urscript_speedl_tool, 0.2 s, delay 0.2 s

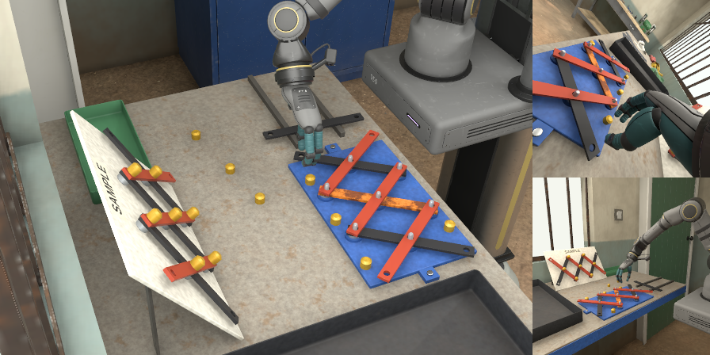R 79 775 943, -3 100 -5, 25 -4 -97, 31, tips 13 18 105, 20 61 105, 5 61 105. Base. Camera 830, 1 66 75, 100 -2 0

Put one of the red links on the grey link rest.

speedl(in_tool([0.053, 0.031, 0.002, -0.03, -0.01, -0.67]), a=5)
rq_move(159)
set_thumb([0.000, 0.000, 0.000])
set_index([0.000, 0.000, 0.000])
set_middle([0.000, 0.000, 0.000])
set_base([0.000, 0.000, 0.00])
